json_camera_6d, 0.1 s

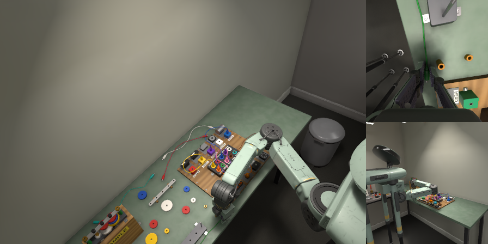R 182 425 1092, 14 67 73, -58 -55 61, 12. Base. Camera 1129, -14 -67 -73
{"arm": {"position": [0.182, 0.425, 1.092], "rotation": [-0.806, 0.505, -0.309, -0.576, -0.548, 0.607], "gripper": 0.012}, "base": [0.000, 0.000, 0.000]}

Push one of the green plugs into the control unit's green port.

{"arm": {"position": [0.178, 0.408, 1.071], "rotation": [-0.826, 0.486, -0.287, -0.547, -0.565, 0.617], "gripper": 0.009}, "base": [0.000, 0.000, 0.000]}
